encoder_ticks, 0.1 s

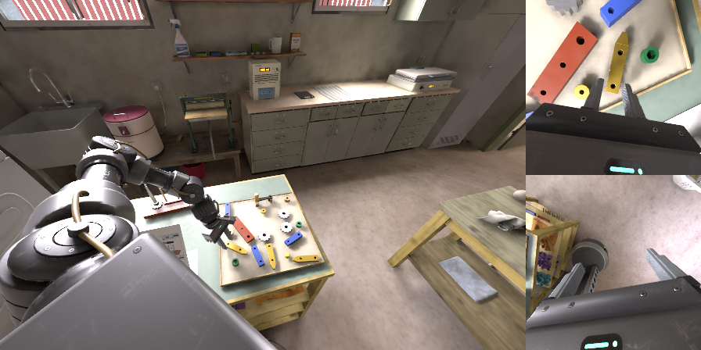R joints -27 134 18 109 -61 31 135, 450 -468 1203, 0 0 -100, 0 -100 0, 110. L joints 66 71 -113 109 -34 -6 -141, 348 391 834, 6 -34 -94, -98 -18 0, 34. Torso joints 845. Base. Head 35 41. Camera 119 48 1548, 61 43 -66, 57 -82 0
1743,3575,2258,3290,1355,2400,3587,110,2795,2854,763,3292,1659,1981,443,34,845,0,0,2048,2446,2520

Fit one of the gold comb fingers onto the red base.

1743,3575,2257,3290,1355,2400,3586,110,2780,2845,762,3275,1676,1981,434,34,845,0,0,2048,2446,2520
